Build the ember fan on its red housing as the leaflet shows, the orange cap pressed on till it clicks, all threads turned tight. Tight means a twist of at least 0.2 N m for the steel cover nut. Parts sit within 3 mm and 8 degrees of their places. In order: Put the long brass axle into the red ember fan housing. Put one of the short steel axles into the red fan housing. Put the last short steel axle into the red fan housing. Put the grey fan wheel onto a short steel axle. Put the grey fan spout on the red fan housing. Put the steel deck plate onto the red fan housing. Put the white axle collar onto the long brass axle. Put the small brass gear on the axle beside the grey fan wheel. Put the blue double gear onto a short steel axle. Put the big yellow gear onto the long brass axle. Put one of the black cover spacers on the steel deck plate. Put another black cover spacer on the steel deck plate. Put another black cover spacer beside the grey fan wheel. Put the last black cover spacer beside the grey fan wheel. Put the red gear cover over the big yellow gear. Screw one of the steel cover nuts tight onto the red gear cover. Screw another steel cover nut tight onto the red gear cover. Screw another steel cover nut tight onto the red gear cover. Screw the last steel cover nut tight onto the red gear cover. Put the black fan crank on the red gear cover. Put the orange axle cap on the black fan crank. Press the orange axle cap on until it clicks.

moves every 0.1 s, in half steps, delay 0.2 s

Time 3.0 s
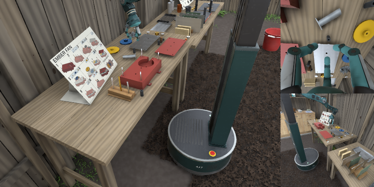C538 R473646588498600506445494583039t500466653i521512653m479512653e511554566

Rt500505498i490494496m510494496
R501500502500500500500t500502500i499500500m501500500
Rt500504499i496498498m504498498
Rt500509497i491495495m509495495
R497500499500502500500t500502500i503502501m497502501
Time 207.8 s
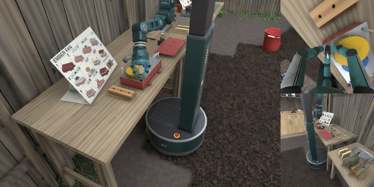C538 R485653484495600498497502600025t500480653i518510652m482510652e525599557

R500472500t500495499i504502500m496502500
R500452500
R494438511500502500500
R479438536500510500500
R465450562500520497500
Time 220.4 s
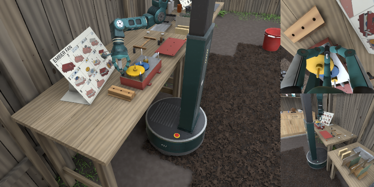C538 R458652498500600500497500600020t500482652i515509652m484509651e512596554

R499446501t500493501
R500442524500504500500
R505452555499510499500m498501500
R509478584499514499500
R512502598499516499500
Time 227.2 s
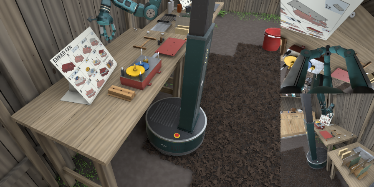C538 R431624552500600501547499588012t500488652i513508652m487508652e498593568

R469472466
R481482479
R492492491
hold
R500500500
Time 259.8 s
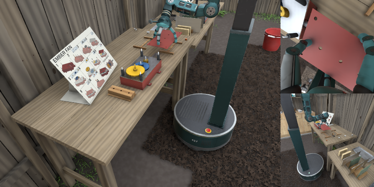C538 R519645571487597477548526584146t500443657i581546646m419547646e597600578

R438466416
R440474411500498500500
R441478407
R443482406501498501500
R445486406
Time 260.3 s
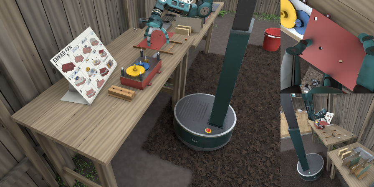C538 R503637548488596477547526584146t500443657i581546646m419547646e583599578

R447488405500498500500
R447490405
R445490406
R445492406
R450496410
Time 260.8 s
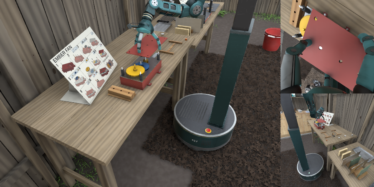C538 R488634522488596476546526585146t500443657i581546646m419547646e566594569

R464516432
R477534458
R491538484501500501500
R496526498
R501514504
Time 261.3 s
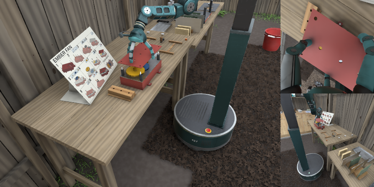C538 R480640506488596477546526585146t500443657i581546646m419547646e556587560

hold
hold
hold
hold
R500500503
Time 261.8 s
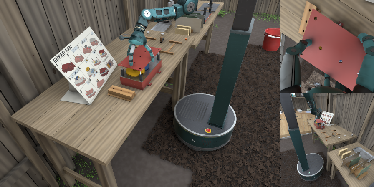C538 R480642506487596476545527585146t500443657i581546646m419547646e556587560

R501506504
R501508504
R501508501
R500508500503500500500
R500506500
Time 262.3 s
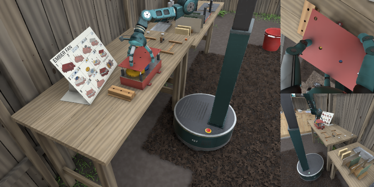C538 R480644507487596476545527585146t500443657i581546646m419547646e556587561

hold
R501498501501500499500
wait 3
R503498500
R503502500499500499500
R503506500
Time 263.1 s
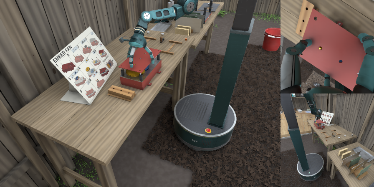C538 R480645507488597477545526585146t500443657i581546646m419547646e556587560

R501508501
R501508501
R501510501
R501508501
R501508501
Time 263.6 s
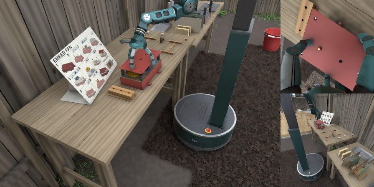C538 R480648507488596476545527585146t500443657i581546646m419547646e556587560

R500510500
R501508501
R501506501
R501504501
hold
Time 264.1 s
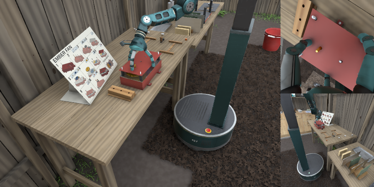C538 R480651507488596476545527585146t500443657i581546646m419547646e555587560

hold
R500504500500500500500t500498500i466480510m534480510
Rt500483497i481489508m519489508
Rt500465490i501500500m500500501
Rt500461485i508505495m492505495
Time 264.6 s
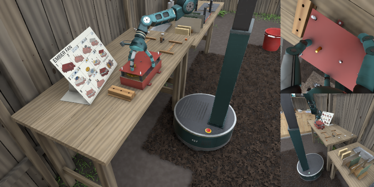C538 R480651507488596476545527585147t500442657i581547646m419547646e555586560

Rt500473487i509505494m491505494
Ri508505494m492505494
Rt500494496i503502497m497502497
Ri500500499
Rm501499500
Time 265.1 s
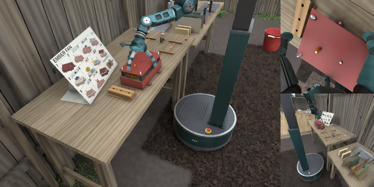C538 R480652507488596477545526585148t500399641i590552640m409552640e555586560

Ri501500500
R500496500
R500486500m499501500
R500470500
R501454499
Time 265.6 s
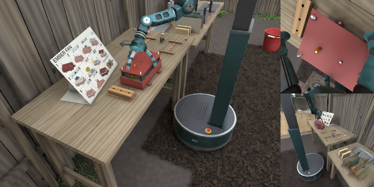C538 R480650507488596476546527585148t500396639i590552640m411551640e555587560

R501450499
R500460500
R500474500
R500486500
R500496500
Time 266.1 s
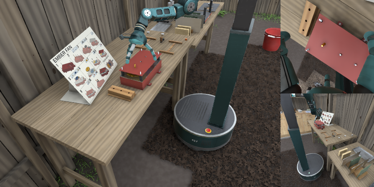C538 R480640507488596476546527585148t500396639i590552640m410552640e556587561

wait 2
Rt500501501i499500500
Rt500505504i496498503m504498503
Rt500511508i491495507m510494507
Rt500515510i486492510m514492510
Rt500515509i487492509m513492509
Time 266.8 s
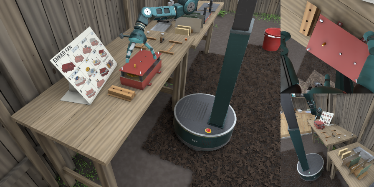C538 R480640507488596476546527585148t500399642i588551642m412551642e556587561

Rt500509506i491495506
hold
hold
hold
R500490503t500504499i495497500m505497500
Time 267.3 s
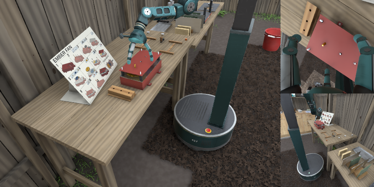C538 R480640507488596476546527585148t500416653i574542652m427542652e556587561

R501480507t500510499i491495500m510494500
R505474528503502497500t500511500i490494500m511494500
R509478551504502496500t500510500i490494500m510494500
R514486577507504493500t500507500i490494500m511494500
R522498594509508492500t500506500i490494500m511494500
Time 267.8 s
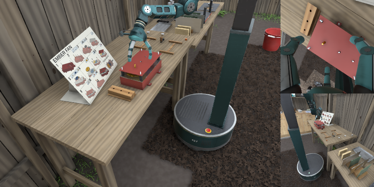C538 R481635511489597478546525585129t500426653i563536653m438536652e558589563

R525504603510510493500t500505500i490494500m511494500
R527508603510508493500t500507500i490494500m511494500
R527510603509508492500t500508500i490494500m511494500
R530512603507510493500t500509500i490494500m511494500
R529512602507510493500t500509500i490494500m510494500
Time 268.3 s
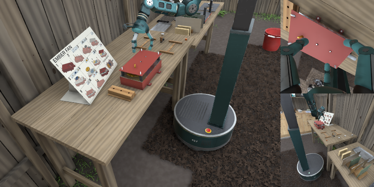C538 R487636536493599486553516583098t500437653i548528652m454527652e565593572

R529510602507508493500t500509500i490494500m510494500
R527510603506510495500t500509500i490494500m510494500
R529512604506510497500t500511500i490494500m510494500
R530512603506510497500t500512500i491495500m504497500
R530512603506510497500t500512500i495497500m504498500
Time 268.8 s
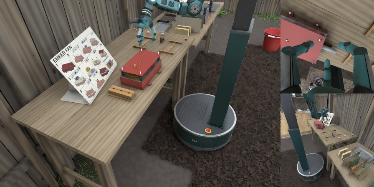C538 R495638564497600491561509578065t500452653i533519653m469518652e573597580

R530514603504510496500t500512500i497498500
R530514603504510496500t500503499i495497499m506497499
R532514602504510496500t500510496i484491494m515491494
R533516600504510499500t500504500i499500500m500500501
R536518600504510499500t500507499i495497498m505497498
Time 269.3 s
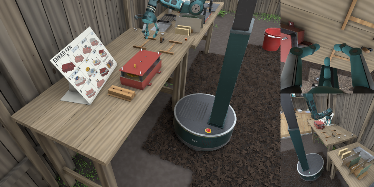C538 R503642591499600495568505573042t500467652i524514652m476514652e578597586

R537518599503510497500t500499502i508505503m492504503
R537516599503510497500
R539516600503510497500
R539514600504510499500
R539514600504512499500
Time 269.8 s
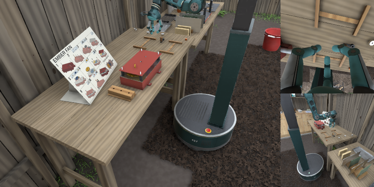C538 R513647618500600497575503566039t500471652i524514652m476514652e579597594

R537512599503512500500
R537512599501510499500
R537512599504510499500
R538512596504510499500
R534510583503508500500
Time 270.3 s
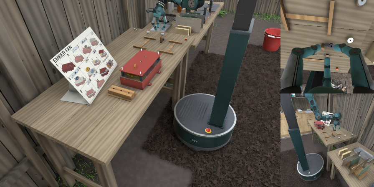C538 R524650645500600498581501559042t500471652i525515653m475515653e578593605

R529506566503506500500
R520504545501506499500
R512502527501504499500
R505500514
hold
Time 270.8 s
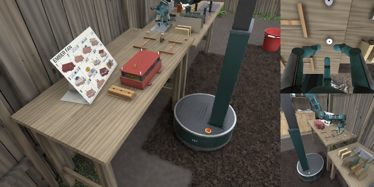C538 R531652663500600500585500553042t500471652i525515653m475515653e578589615

R500500500
hold
R499502499
R499510499e500512500
R500526500e500528500
R500540500e500540500
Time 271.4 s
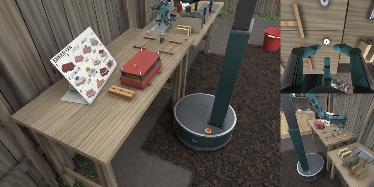C538 R531653664500600500585500553042t500471652i525515653m475515653e578590615

R500542500e500544500
R500536500e500538500
R500520500e500522500
hold
hold
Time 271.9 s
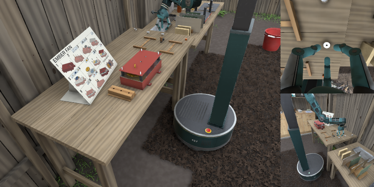C538 R531662664500600500585500553042t500471652i525515653m475515653e578599615

hold
hold
R499510499
R500522497
R500536497
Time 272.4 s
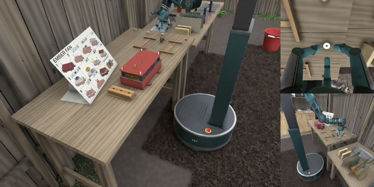C538 R531663664500600500585500553042t500471652i525515653m475515653e578599615

R500546497
R499540499
R500528500
R500514500
hold
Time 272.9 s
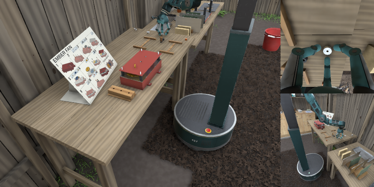C538 R531672663500600500585500553042t500471652i525515653m475515653e577598617

hold
Rt500503500i497498500m503498500
Rt500505500i495497500m505497500
Rt500505500
Rt500505500i495497500m505497500
Rt500505500i495497500m505497500
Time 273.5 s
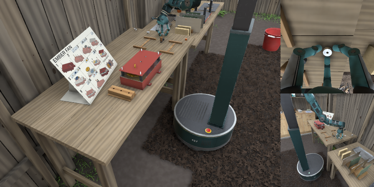C538 R531673663500600500585500553033t500475652i521512653m479512653e577598617

Rt500505500i495497500m505497500
Rt500505500i495497500m505497500
Rt500505500i499499500m503498500
Rt500502499i496498498m504497498
Rt500505497i491495495m509495495
Rt500508495i487493493m513493493
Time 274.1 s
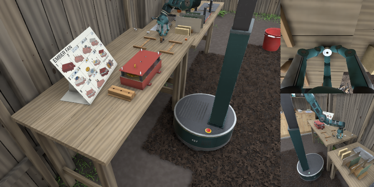C538 R531673663500600500585500553022t500481653i517510654m483510654e577598617

Rt500506497i492495496m508495496
hold
hold
R500488500
R499474499
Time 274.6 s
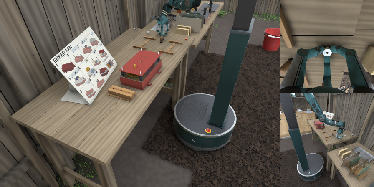C538 R531673663500600500585500553020t500481652i516509652m484509653e577598617

R496456493499498501500
R491444481499494501500
R476444454499486499500
R465454424500476497500t500506497i491495495m509495495
R457464406499470499500t500507497i490494495m510494495
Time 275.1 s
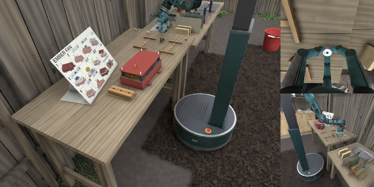C538 R530663661499600500583500555020t500481652i516509652m484509653e578600612

R457470401499470499500t500508496i489493494m511494494
R457472401499474499500
R457470401497474500500t500508497
R458470402499476501500
R458468402499476501500
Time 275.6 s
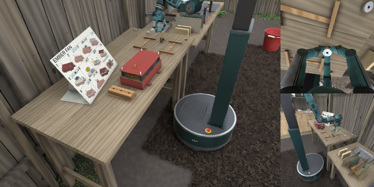C538 R519654636501600500567499574020t500482652i516509652m485509652e575604601

R458468402497476500500
R458468402497474500500
R458470402499474501500
R460470401499474501500
R463472398500474500500
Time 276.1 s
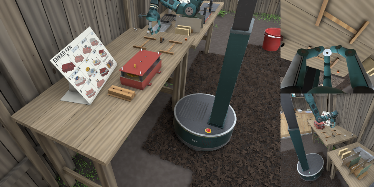C538 R507646609501600500548500588020t500481652i516509652m485509652e570604593

R464472397500476500500
R464470400499476501500
R464470400499476501500
R464470400499476501500
R464468400497474500500
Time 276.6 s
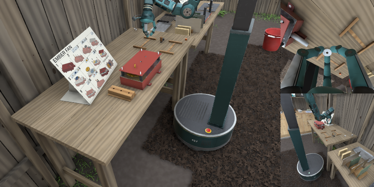C538 R498638582501600500526500597020t500481652i516509652m485509652e561602585

R465470401497472500500
R467476405499472501500
R476500424500478503500
R484524447500484500500
R492534474500492500500i490493495
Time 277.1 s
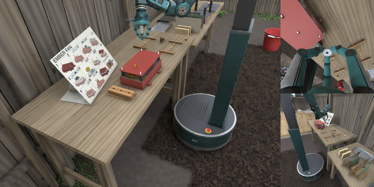C538 R488631556500600500502500600020t500481652i516509652m485509652e550595576

R497528494i490493495
R501516501i490493495
Ri490493495
Ri490493495
Ri490492495
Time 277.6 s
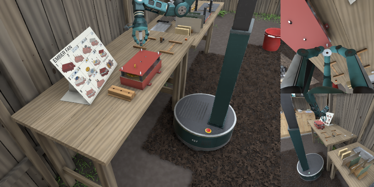C538 R487637551500600500497500600020t500481652i516509652m485509652e550595574

Ri490492495
R500504500i490492495
R500508500499500501500i490492494
R500512500i490492494
R501512501i490492494
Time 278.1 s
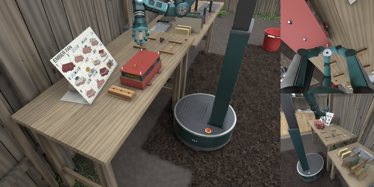C538 R487638551500600500497500600020t500481652i516509652m485509652e551596574

R501512501i490492495
R500510500i490492495
R500510500499500501500i490492495
R501510499i490492494
R501512499i490492494
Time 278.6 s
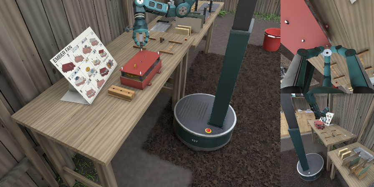C538 R487641551499600499497501600020t500481652i516509652m485509652e551596575

R500512500i490492494
R500512500i490492495
R500512500i490492495
R500512500i490492495
R500512500i490492495
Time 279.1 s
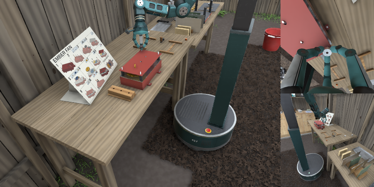C538 R487644551499600499497501600020t500481652i516509652m485509652e552597575

R500512500i490492495
R500510500i490492495
R500508500t500508496i490492494
Ri490492494
R500500500i490492495
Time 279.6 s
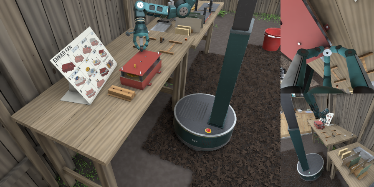C538 R487647551499600499497501600020t500482652i516509652m484509652e552597575

Ri490492495m510494495
R499500499i490492495
Ri490492495
Ri490492495
Ri490492495
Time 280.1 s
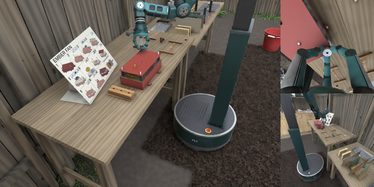C538 R487647551499600499497501600020t500482652i516509652m484509652e552597575

Rt500505498i494495497m506496497
Rt500501500i499500500m501500500
Rt500499500i501500500m499500500
Rt500498500i501501500m499501500
Rt500498500i502501500m499501500
Rt500497500i502501500m498501500
Rt500499500
hold
Rt500499500i501501500m498501500
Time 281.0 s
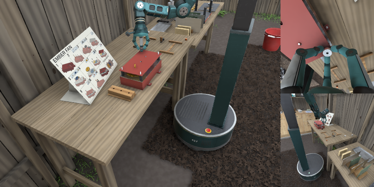C538 R487647551499600499497501600027t500478652i519511653m482511653e552597575

hold
R502500487
R501502460501500499500t500499500
R511502471
R530502527501500499500
R518502563
R466502548i495497498
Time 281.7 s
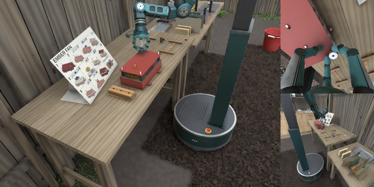C538 R488647547499600500497500600032t500476652i522513653m480512653e554598574

R442498499
R481498447
R532502449t500503499
R555500506t500501500
R528498553i501500500m504498498
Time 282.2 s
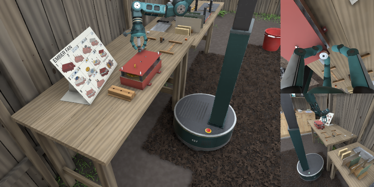C538 R485647548501600500497500600035t500476652i520512652m474515654e551596573

R469502546m501499499
R442500499i495497498
R478498450i498499499
R532502449i499500500
R555500506m505497499
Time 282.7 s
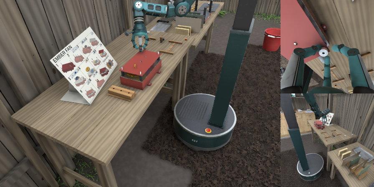C538 R484647552500600500497500600033t500475653i521512652m478513653e549594574

R529498552m505497499
R467500544m502499500
R442500499i495497499
R478500450i499499500
R532502449m499500500
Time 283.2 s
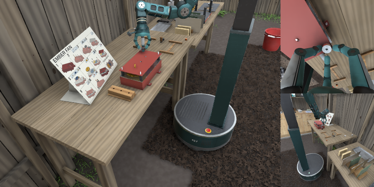C538 R486647554500600499497501600034t500472654i521512653m480512652e549594575

R555500506m505497498
R529500552
R467502544
R441498498i495497498
R478498450i499499499
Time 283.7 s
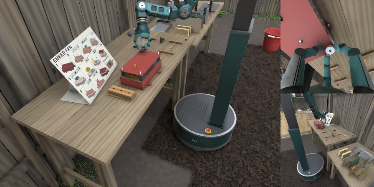C538 R490647553500600500497500600033t500476653i523513653m479512652e552597576

R532502449
R555500506
R529498552
R469502546
R442500499i495497499
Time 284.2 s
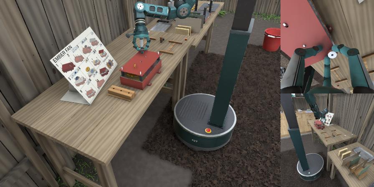C538 R490647551499600500497500600035t500476652i525515654m479512652e555599575

R478500450i498499500
R532502449
R555500506
R528498551
R467500544
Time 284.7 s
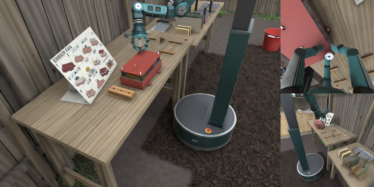C538 R488647548500600500497500600033t500476652i521512653m478513653e554598574

R442500499i495497498
R478500450i499499499
R532502449
R555500506
R529498552
